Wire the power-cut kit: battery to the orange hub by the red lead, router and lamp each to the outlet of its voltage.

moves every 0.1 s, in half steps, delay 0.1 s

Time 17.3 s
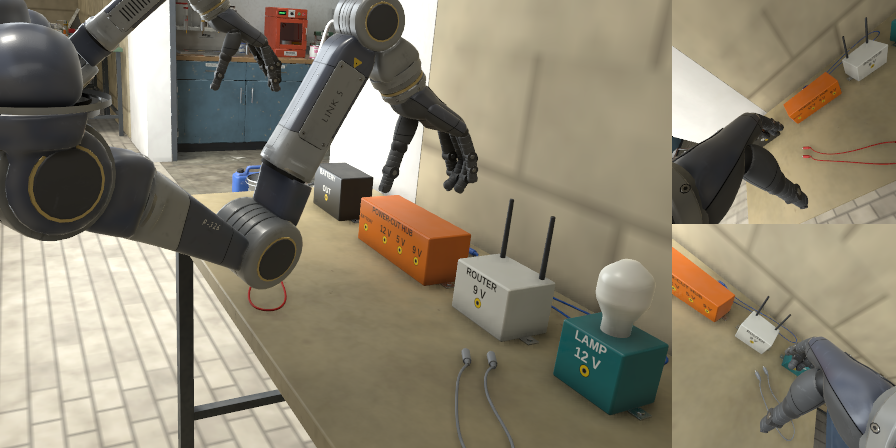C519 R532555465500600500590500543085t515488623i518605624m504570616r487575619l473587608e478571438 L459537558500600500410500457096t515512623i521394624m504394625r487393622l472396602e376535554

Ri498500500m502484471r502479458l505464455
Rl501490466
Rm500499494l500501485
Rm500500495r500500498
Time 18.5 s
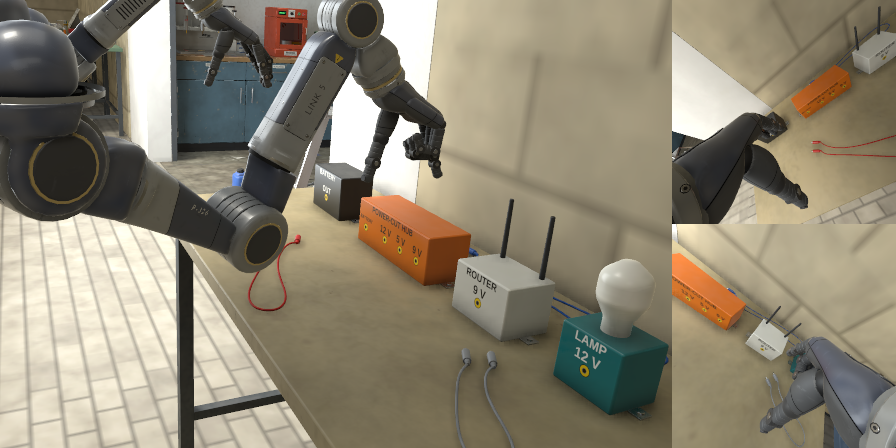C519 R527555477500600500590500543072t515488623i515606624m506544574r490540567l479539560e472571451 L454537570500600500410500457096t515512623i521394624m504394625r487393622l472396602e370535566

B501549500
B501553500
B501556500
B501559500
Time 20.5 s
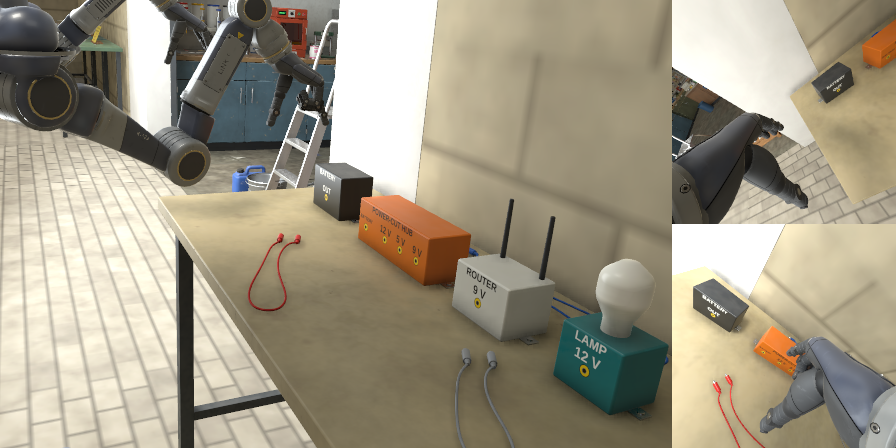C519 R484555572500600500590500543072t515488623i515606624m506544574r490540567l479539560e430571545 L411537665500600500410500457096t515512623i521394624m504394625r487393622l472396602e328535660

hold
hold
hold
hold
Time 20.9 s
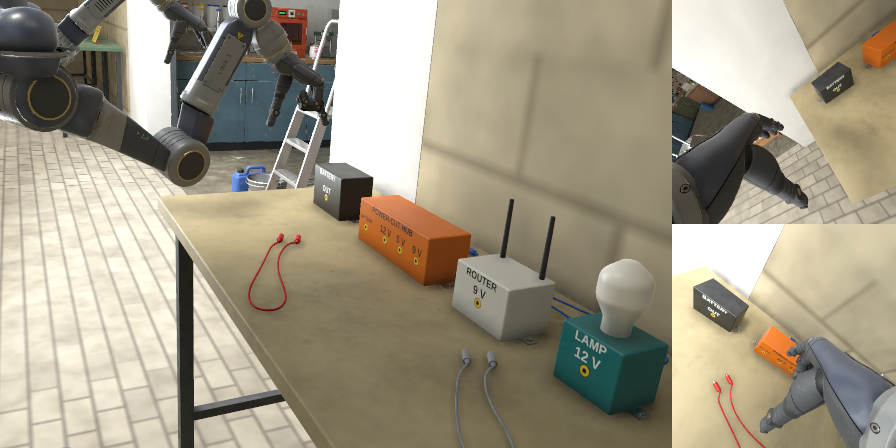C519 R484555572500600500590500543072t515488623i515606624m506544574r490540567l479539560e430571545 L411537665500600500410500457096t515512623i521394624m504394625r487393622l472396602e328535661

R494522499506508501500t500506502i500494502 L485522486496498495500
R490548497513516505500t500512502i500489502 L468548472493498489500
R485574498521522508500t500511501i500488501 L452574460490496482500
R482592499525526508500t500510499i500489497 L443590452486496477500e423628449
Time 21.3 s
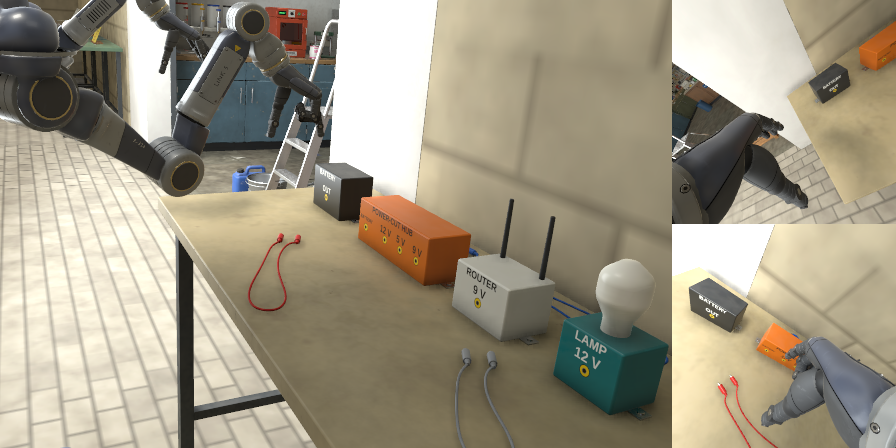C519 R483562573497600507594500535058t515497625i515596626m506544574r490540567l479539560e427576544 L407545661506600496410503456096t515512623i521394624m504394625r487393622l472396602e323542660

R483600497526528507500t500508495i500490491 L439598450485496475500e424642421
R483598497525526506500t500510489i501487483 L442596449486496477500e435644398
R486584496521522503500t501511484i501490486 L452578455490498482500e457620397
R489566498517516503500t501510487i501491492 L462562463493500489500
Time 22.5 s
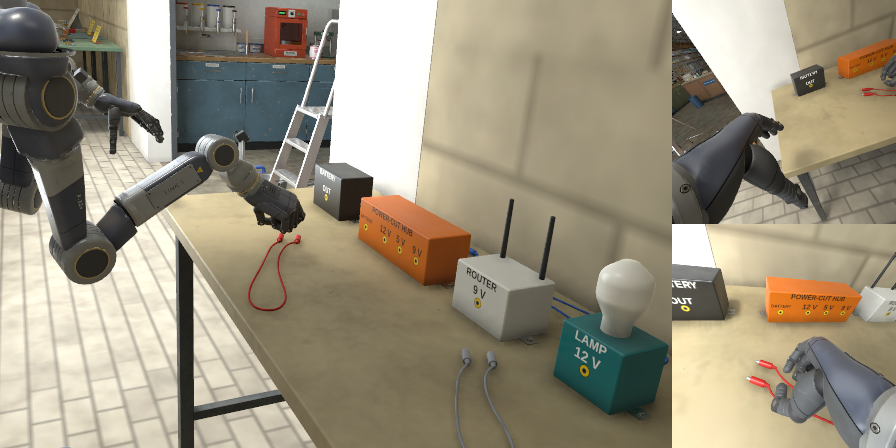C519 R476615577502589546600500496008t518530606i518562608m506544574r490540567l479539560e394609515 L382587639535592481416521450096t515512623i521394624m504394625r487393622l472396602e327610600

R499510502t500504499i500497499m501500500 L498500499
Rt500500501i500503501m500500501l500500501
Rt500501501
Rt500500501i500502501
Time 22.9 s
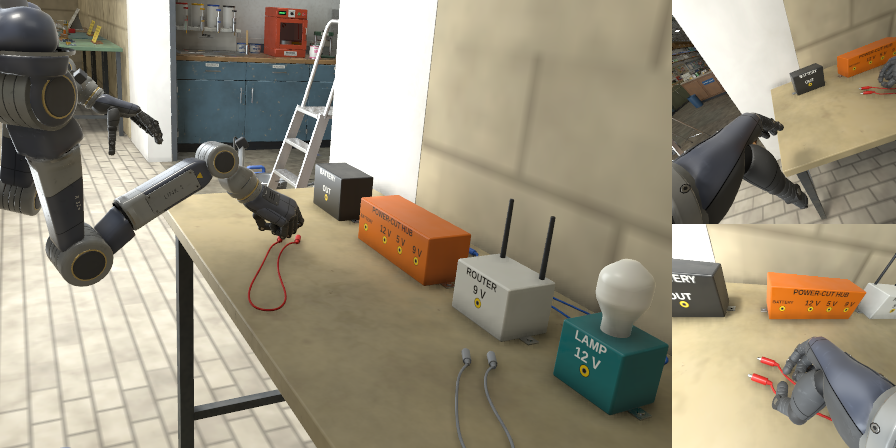C519 R476617578502589546600500496005t518532606i518560607m506543574r490540566l479539560e394610514 L382588639534592481416521451096t515512623i521394624m504394625r487393622l472396602e328610599

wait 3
R499498497
hold
hold
R499506509
R499514518
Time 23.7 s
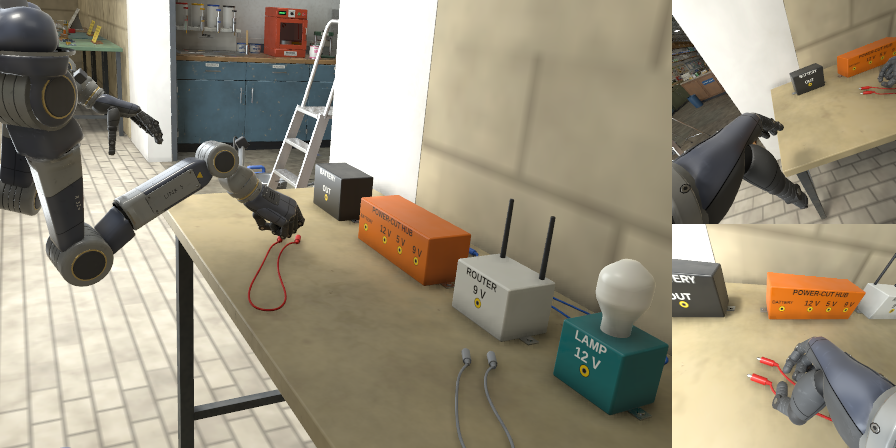C519 R476617577502589546600500496005t518532607i518561608m506543574r490540566l479539560e394610514 L382587639534592481416521451096t515512623i521394624m504394625r487393622l472396602e328610599

R498526522 L499500497
R501534522498498499500
R500532512
R498526503 L498498499
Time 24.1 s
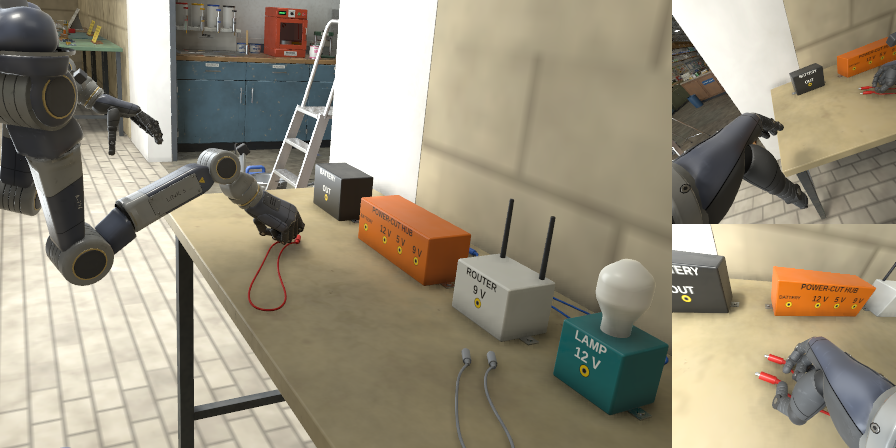C519 R477622582502589545600500496005t518532607i518561608m506543574r490540566l479539560e393609514 L382588639534592481416521451096t515512623i521394624m504394625r487393622l472396602e328611599

R498520499
R498514499
hold
Ri499501500
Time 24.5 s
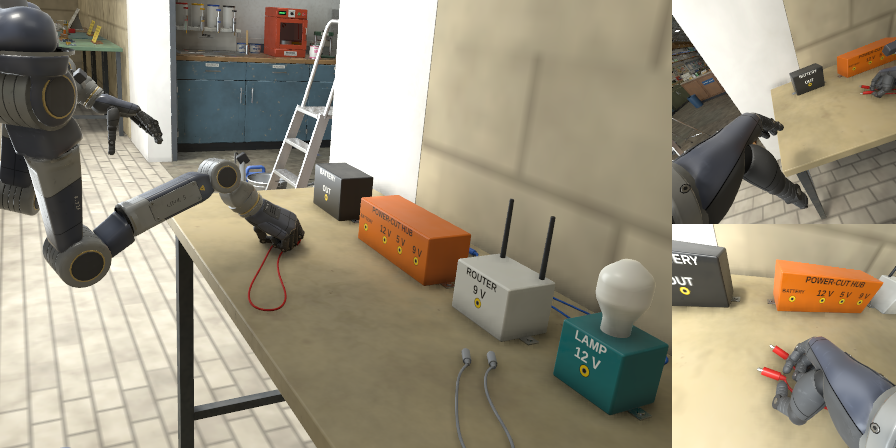C519 R477626583502589545600499496005t518532607i518561608m506543574r490540566l479539560e393610513 L382587639534592481416521451096t515512623i521394624m504394625r487393622l472396602e328610599

Rt500504500i500496500
Rt500505500i500495500
hold
Ri500495500
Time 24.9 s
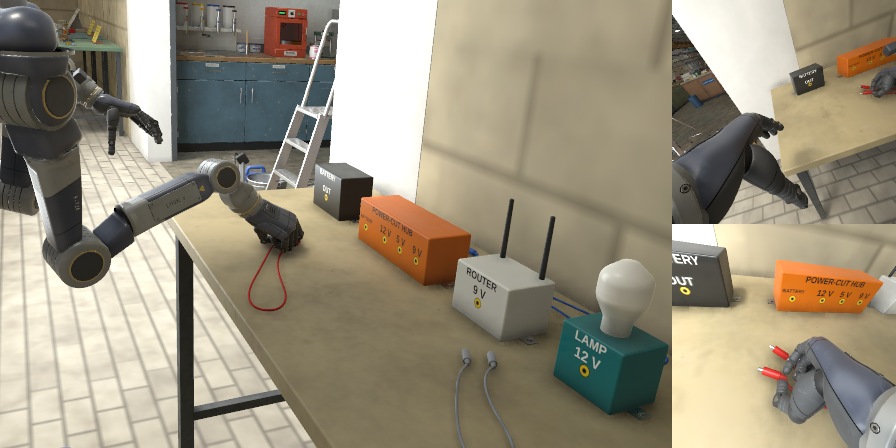C519 R477626583503589545600499496001t518535606i518559608m506543574r490540566l479539560e393610513 L382587639534592481416521451096t515512623i521394624m504394625r487393622l472396602e328610599

Ri500495500
Rt499501500i500499500
Rt500500499i501498499l500500499
Rt500502498i501495498m500500497r500500498l500500497
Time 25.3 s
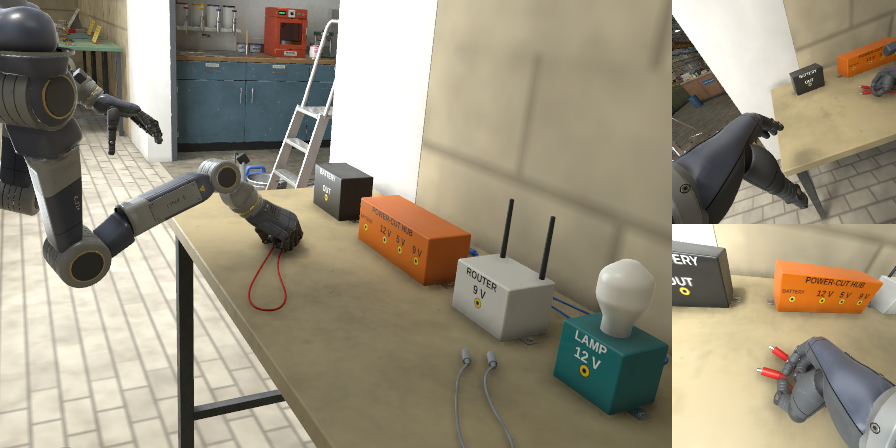C519 R477626583503589545600499496000t518537606i518557608m506543574r490540566l479539560e393610513 L382587639534592481416521451096t515512623i521394624m504394625r487393622l472396602e328610599

Rr500500497l501500497
R498502499m500500497r500500497
R498496499m500500497r500500497l501501498
R498480499t500503499m500500497r500500497l500500498
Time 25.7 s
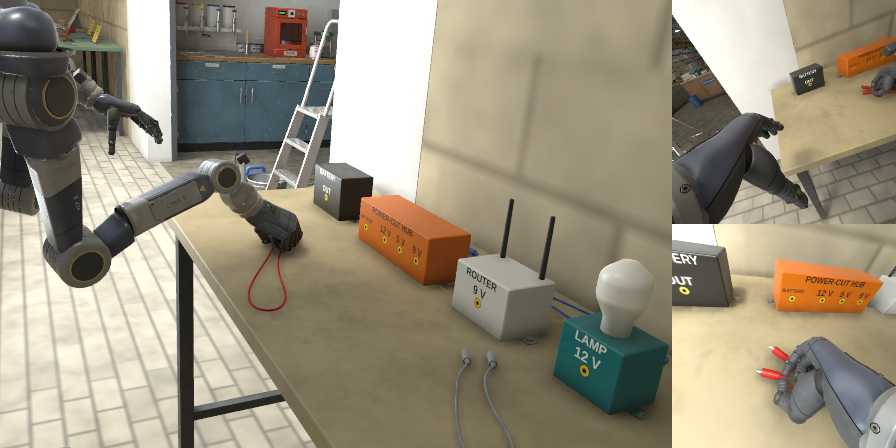C519 R477626583502589545600499496000t518537606i519555608m506543571r490540563l479539557e393610513 L382587639534592481416521451096t515512623i521394624m504394625r487393622l472396602e328610599

R498464499t500503499m500500497r500500497l500500498
R498452499t500502499i500498499m500500497r500501498l500501498
R500448500m500501499l500501499
R501460498r500501500
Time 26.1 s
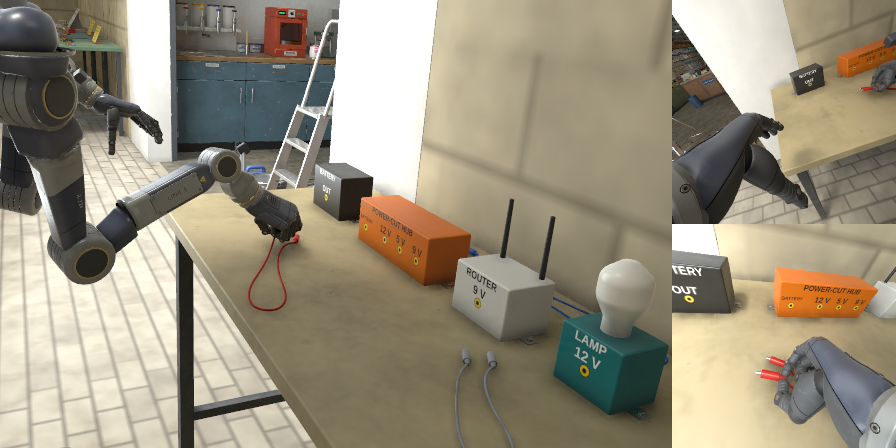C519 R476619583502589545600500496000t517536606i519555608m506544567r490540560l479540554e394609515 L382587639534592481416521451096t515512623i521394624m504394625r487393622l472396602e328610599

R499476497m500500501l500500501
R499488497
hold
hold
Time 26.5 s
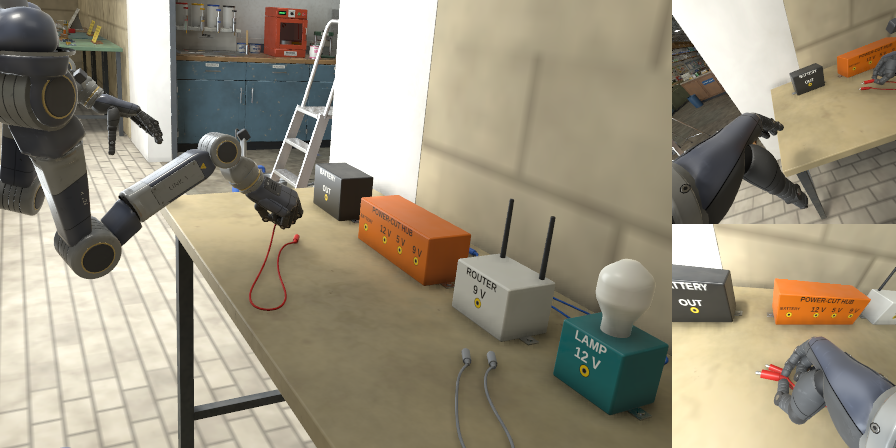C519 R477614583502589545600500496000t517536606i519555608m506544567r490541560l478540554e396608518 L382587639534592481416521451096t515512623i521394624m504394625r487393622l472396602e328610599

hold
B501503500
B503511500
B506522500
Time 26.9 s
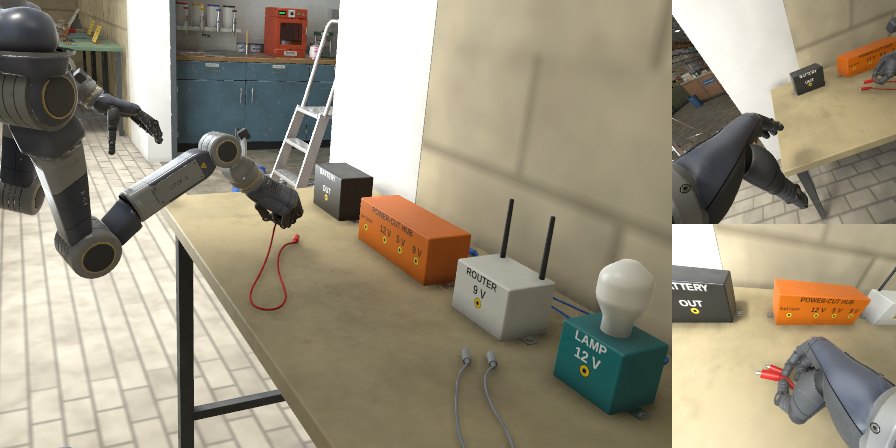C519 R477613583502589545600500496000t517536606i519555608m506544567r490541560l478540555e396608519 L382587639534592481416521451096t515512623i521394624m504394625r487393622l472396602e328610599

B509534500
B512544500
B514551500
B515555500
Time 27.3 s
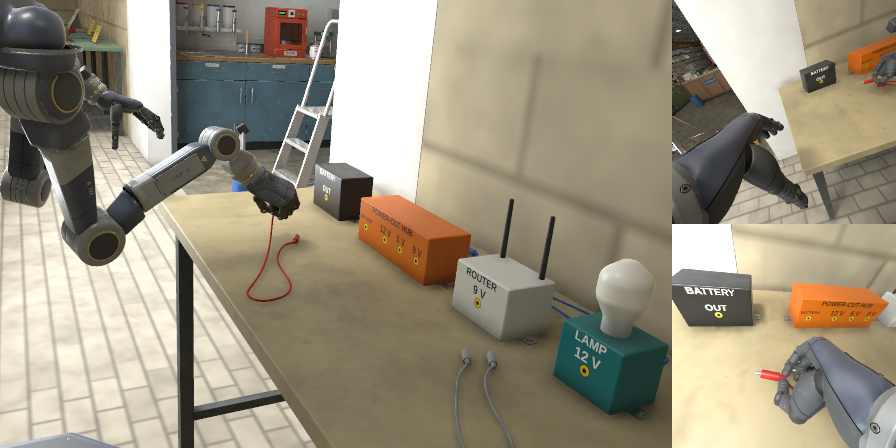C519 R473613600502589545600500496000t517536606i519555608m506544567r490541560l478540555e393608533 L379587656534592481416521451096t515512623i521394624m504394625r487393622l472396602e325610614

B516558500
B516558500
B515555500
B513549500
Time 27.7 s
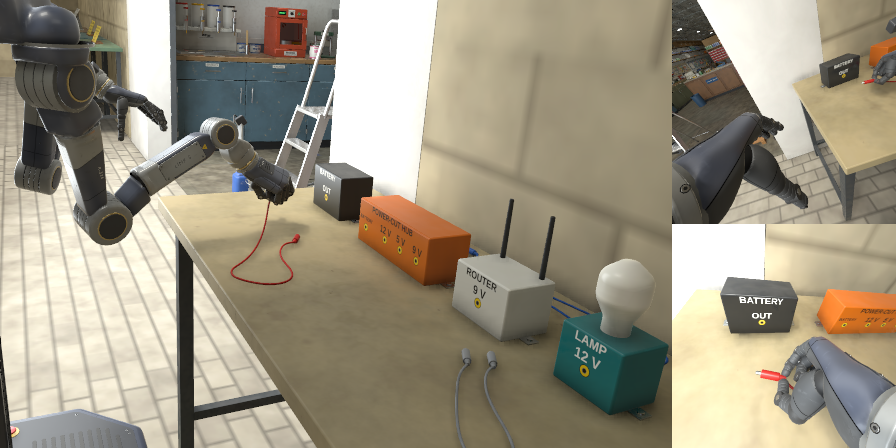C519 R469613626502589545600500496000t517536606i519555608m506544567r490541560l478540555e388608559 L374587683534592480416521451096t515512623i521394624m504394625r487393622l472396602e321610640

B511542500
R499498495502500501500 B509533500
B506522500
B503510500
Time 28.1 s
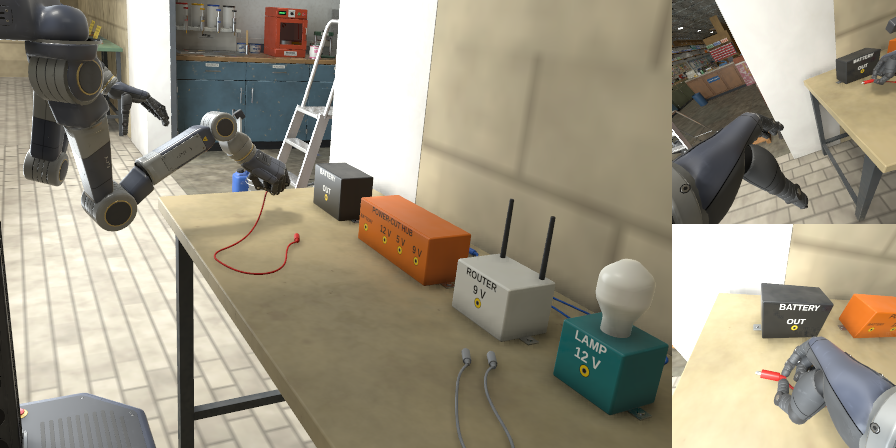C519 R465613645501589545600500496000t517536606i519555608m506544567r490541560l478540555e385608578 L371588701534592480416521451096t515512623i521394624m504394625r487393622l472396602e317610659

hold
hold
R500500496
hold
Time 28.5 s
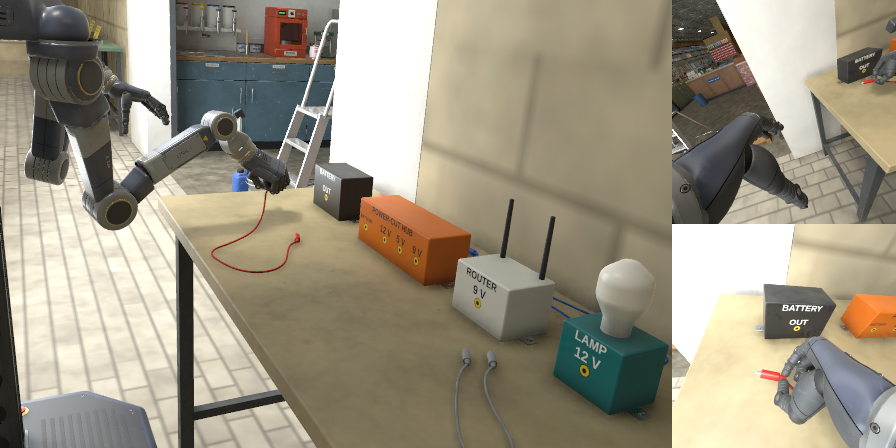C519 R466613645501589545600500496000t517536606i519555608m506544567r490541560l478540555e385608581 L371587701534592481416521451096t515512623i521394624m504394625r487393622l472396602e317610662

hold
hold
hold
R501496494502512501500
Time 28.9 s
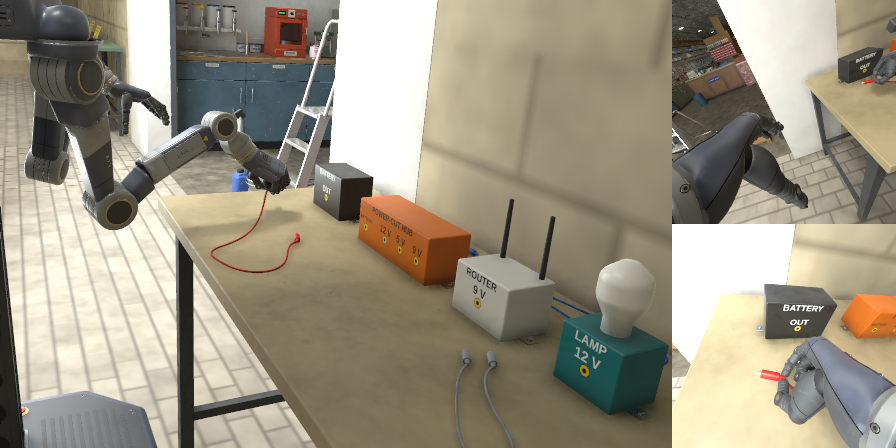C519 R466613645501589545600500496000t517536606i519555608m506544567r490541560l478540555e385608581 L371587702534592481416521451096t515512623i521394624m504394625r487393622l472396602e317610662

R504494489501524503500
R504494486500536504500
R506496483500546507500
R508496484503548507500
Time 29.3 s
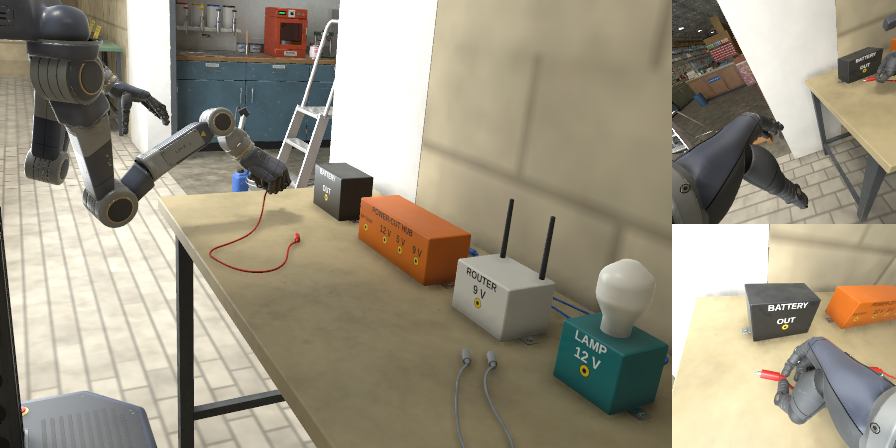C519 R467613643509589545597503475000t517536606i519555608m506544567r490541560l478540555e384607583 L371587702534592481416521451096t515512623i521394624m504394625r487393622l472396602e317610662

R510498483503548507500
R512498484503550507500
R511500486503550507500
R512502488504548505500
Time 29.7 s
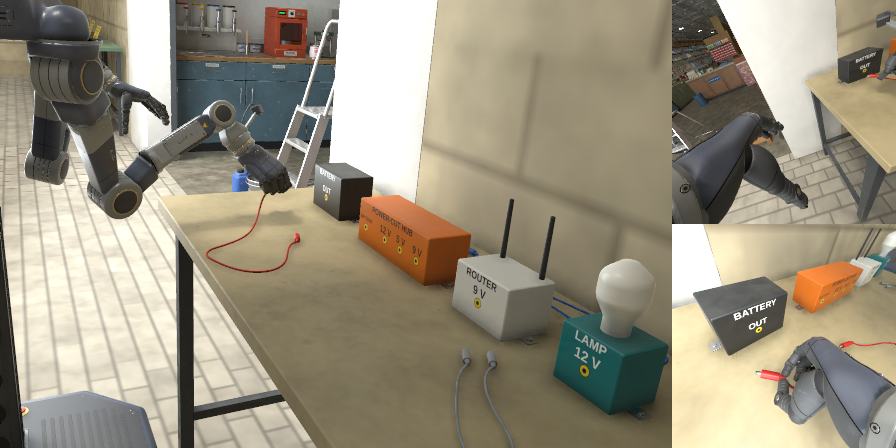C519 R470612640519589542583508445000t517536606i519555608m506544567r490541560l478540555e385604589 L371587701534592481416521451096t515512623i521394624m504394625r487393622l472396602e317610662

R516502489504548505500
R519504488505548503500
R522506490505550503500
R529510494505550503500
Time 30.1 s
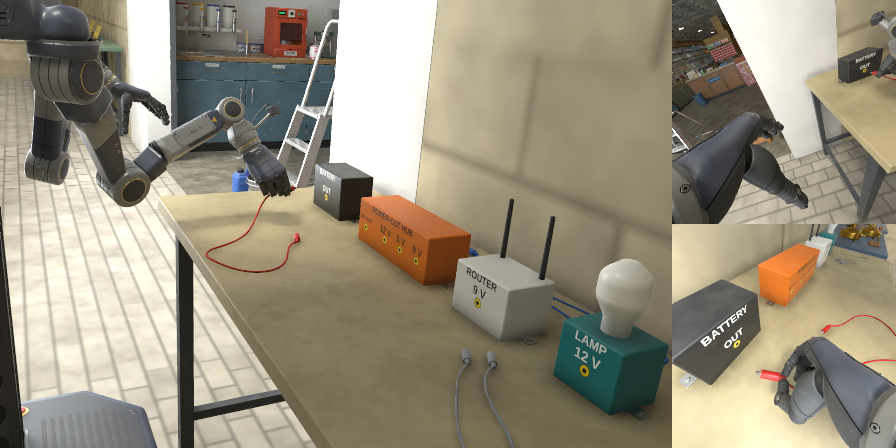C519 R474613637532588535553514416000t517536606i519555608m506544567r490541560l478540555e387599597 L371587702534592481416521451096t515512623i521394624m504394625r487393622l472396602e317610662

R535512500505544503500
R539516505503528502500
R537516508
R525510505
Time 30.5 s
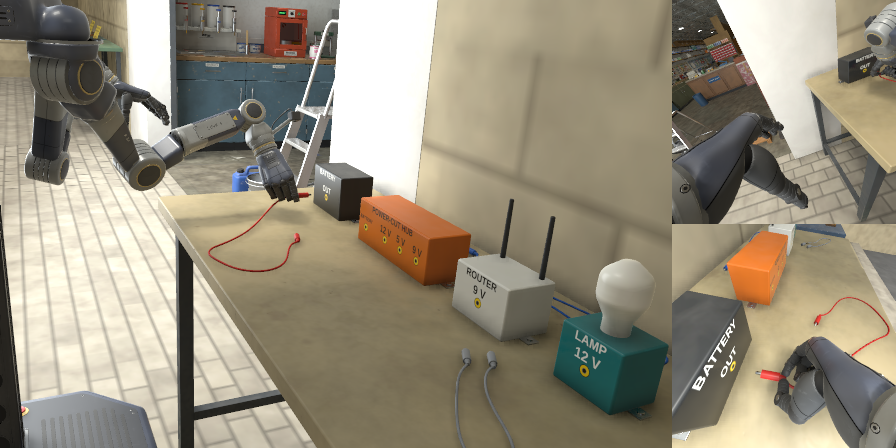C519 R482616637539588528529517406000t517536606i519555608m506544567r490541560l478540555e394591605 L371587702534592481416521451096t515512623i521394624m504394625r487393622l472396602e317610662

R511504502
hold
R500498500
hold
hold
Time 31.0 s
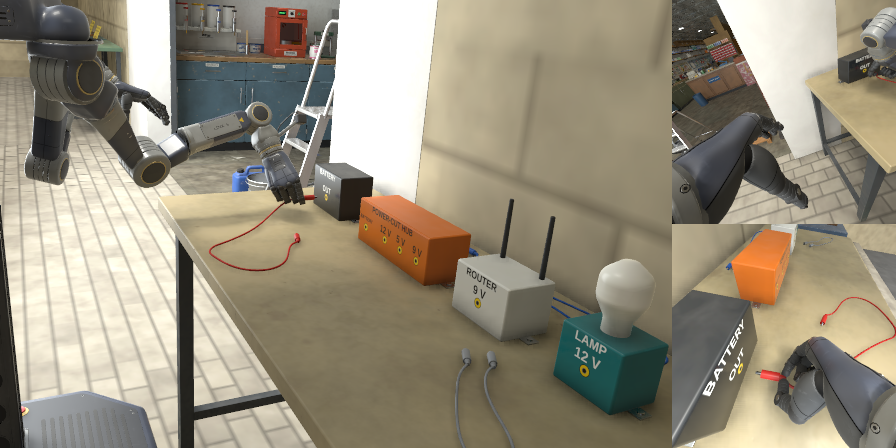C519 R485617638539588527528517406000t517536606i519555608m506544567r490541560l478540555e397590606 L371587702534592481416521451096t515512623i521394624m504394625r487393622l472396602e317610662

R504500500501500498500
R512500503
R520500505502502501500
R524498507
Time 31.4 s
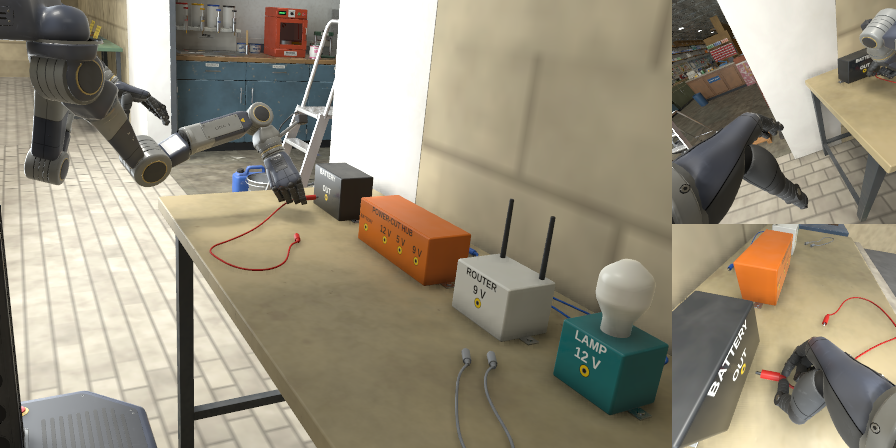C519 R487617639539588528529517406000t517536606i519555608m506544567r490541560l478540555e398589606 L371587702534592481416521451096t515512623i521394624m504394625r487393622l472396602e317610662

R516498508
R508500502
R504498500
R506498501
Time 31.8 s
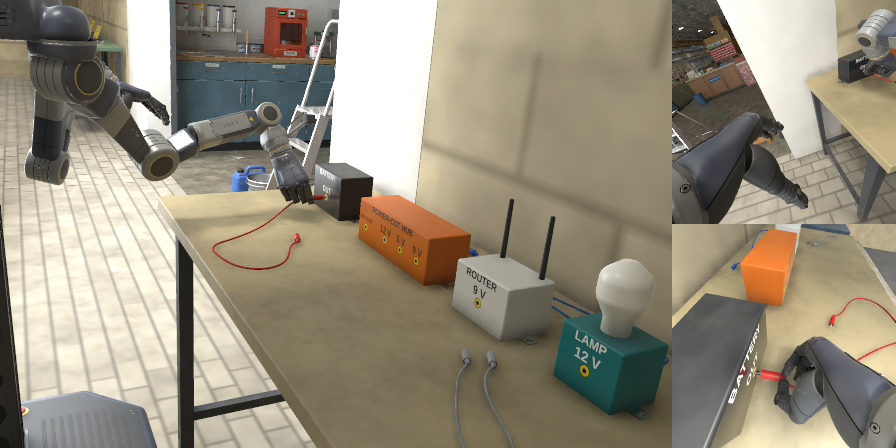C519 R491618640539588528528518406000t517536606i519555608m506544567r490541560l478540555e401586608 L371587702534592481416521451096t515512623i521394624m504394625r487393622l472396602e317610662

R505498503
R508498502501500498500t501503499
R510500503i500497499m500500499r500501499l501500499
R513500505t502504499i501496499m500501498
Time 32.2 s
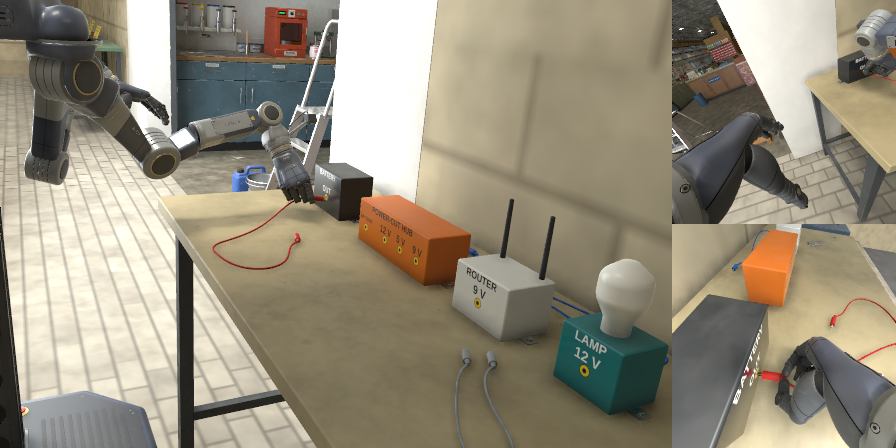C519 R491617641539588528527518405000t516537605i519555607m506544567r490541560l478540555e402585608 L371587701534592481416521451096t515512623i521394624m504394625r487393622l472396602e317610662

R514500508r500501498l500501498
R517500510t502505498i501495498m500501497r499501498
R519500511i501494498r499501498l500501498
R522500513r500501498
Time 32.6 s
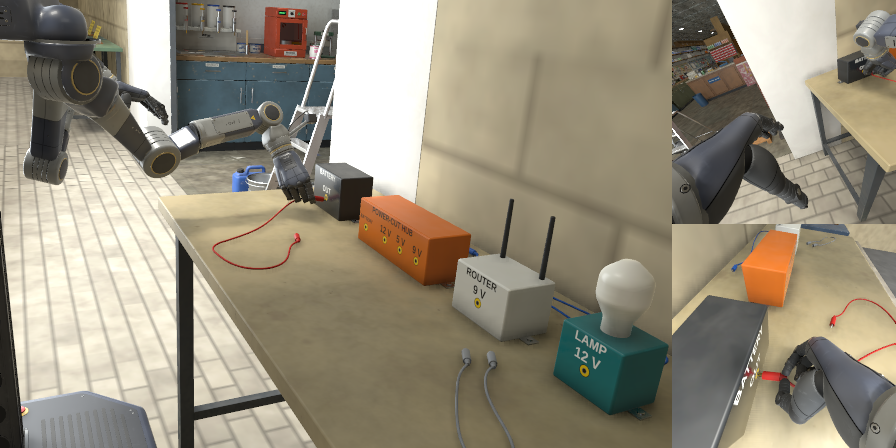C519 R492617641539588527527518405000t516537605i519556607m506545565r490542558l478541553e403584608 L370587701534592481416521451096t515512623i521394624m504394625r487393622l472396602e317610662

R524502514m500500499
R526504515l500500499
Rt502504499i501495498
Rt501502499i500497498
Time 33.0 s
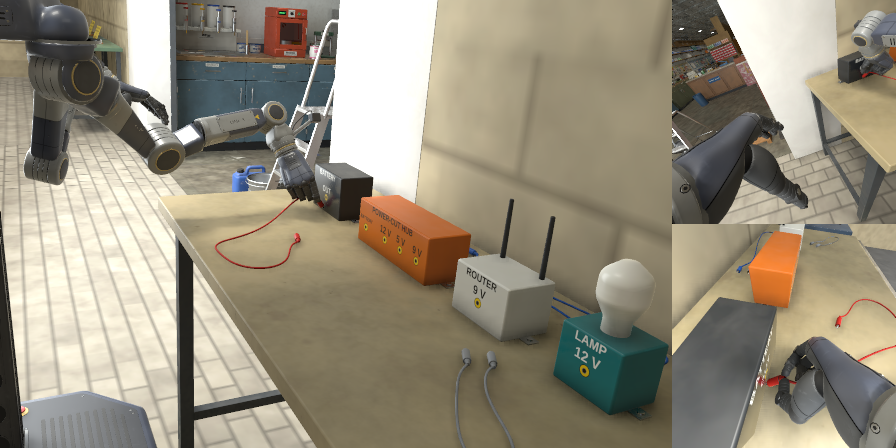C519 R495617643540587528528518406000t517537605i519555608m506545563r490543556l478542551e405582609 L371588702534592481416521451096t515512623i521394624m504394625r487393622l472396602e317610662

Rm500499502r500499501l501499501
Rt501502499m500499503r500499502l501499502
Rr500499503l501499502
Rm500500502l500500502
